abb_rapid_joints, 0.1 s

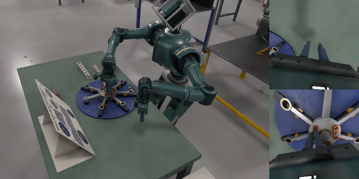R joints 99 -8 -106 60 -74 80 43, 497 91 83, 1 0 -100, 39 -92 0, 10. L joints 91 79 -82 103 92 -99 -1, 406 429 140, 0 0 -100, 42 91 0, 28. Torso joints 403. Base. Camera 765 1191 955, -30 -74 -60, -94 34 4
T_ROB_R: MoveAbsJ [98.7,-7.6,-105.8,60.2,-74.5,79.6,42.5], vmax, fine, tool0;
T_ROB_R: g_MoveTo 9.6;
T_ROB_L: MoveAbsJ [91.0,79.4,-82.1,102.9,92.3,-98.7,-1.1], vmax, fine, tool0;
T_ROB_L: g_MoveTo 27.7;
Set_torso [403.0];
Set_base [0.0,0.0,0.0];

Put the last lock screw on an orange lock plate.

T_ROB_R: g_MoveTo 19.6;
Set_base [-0.1,0.2,0.0];
